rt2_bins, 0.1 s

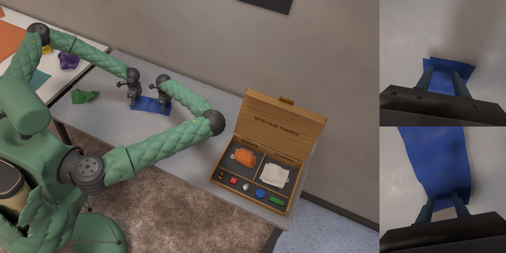R 794 -182 825, 0 0 -100, 98 18 0, 45. L 759 -2 826, 0 0 -100, 98 18 0, 46. Base. Camera -353 -814 2258, 58 23 -78, 42 -91 4

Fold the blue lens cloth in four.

0 128 128 126 128 128 128 151 128 128 126 128 128 128 148 128 128 128
